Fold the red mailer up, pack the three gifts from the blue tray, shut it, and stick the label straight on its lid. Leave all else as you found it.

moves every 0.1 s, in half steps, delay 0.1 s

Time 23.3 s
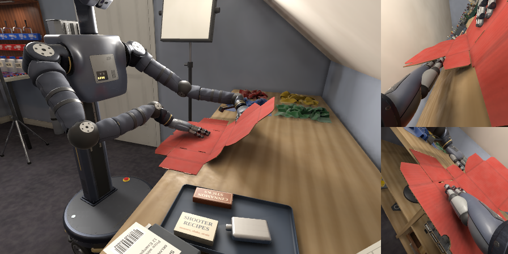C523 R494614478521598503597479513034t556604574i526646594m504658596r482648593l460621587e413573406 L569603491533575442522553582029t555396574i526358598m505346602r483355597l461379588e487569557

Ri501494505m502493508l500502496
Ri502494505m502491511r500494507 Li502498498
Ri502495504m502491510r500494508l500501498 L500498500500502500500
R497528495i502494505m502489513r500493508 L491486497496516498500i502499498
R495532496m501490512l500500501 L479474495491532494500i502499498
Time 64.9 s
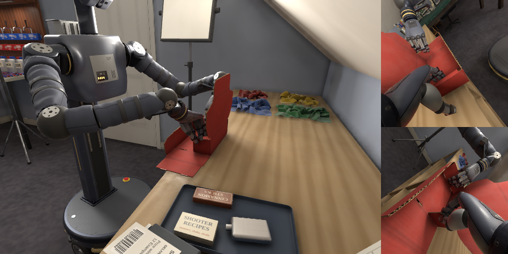C523 R505590434542590487530499595000t517541623i521553626m505551624r490536615l473549609e408555386 L521595490500600500538500593081t515501624i520405625m504405625r488404622l472404606e483572564

Lt502490500i501499500m499500500
Lt504474500
Lt503470501i500507500m500501500
Lt502475501i500519501m500515500
Lt502481499i502513502
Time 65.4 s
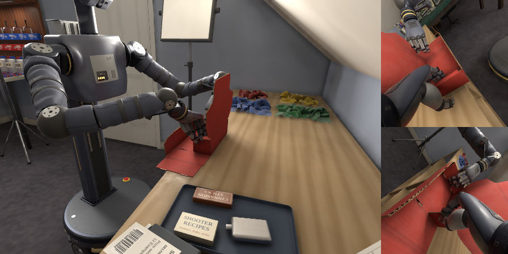C523 R505590434542590487530499595000t517541623i521553626m505551624r490536615l473549609e408555386 L521595490500600500538500593054t518476625i521407625m504406625r488404622l472404606e483572564

Lt501489499i502519499m500512500
Li502519498m500507499
L504502502i502519497m500508499
Li501518496
Li499518495
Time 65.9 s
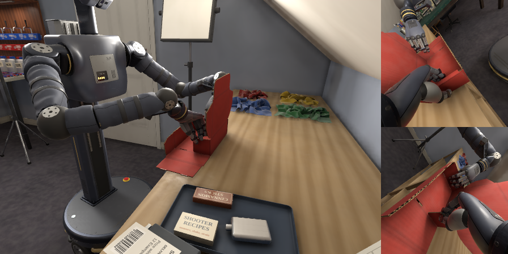C523 R505590434542590487530499595000t517541623i521553626m505551624r490536615l473549609e408555386 L521595490500600500538500593020t519462625i525430625m504423625r488404622l472404606e483572564

Li497517494
Li496516493
Li496516492
Lt500498499i496516492
Lt496501500i498489505m500504501r500504500l500502501
